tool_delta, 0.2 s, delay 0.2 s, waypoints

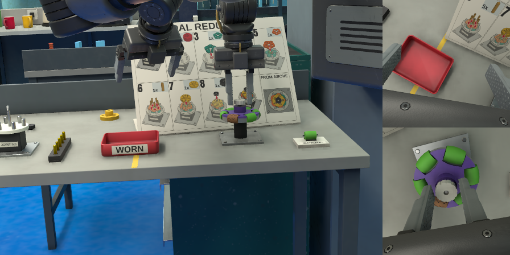R 99 289 1322, 0 100 0, 100 0 3, 33. L -109 211 1270, -24 76 61, 93 0 36, 110. Base. Camera 1236, -1 26 97, 100 4 0

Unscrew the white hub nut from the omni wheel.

R500500500500500608500 L501500500500500500500 B500500500
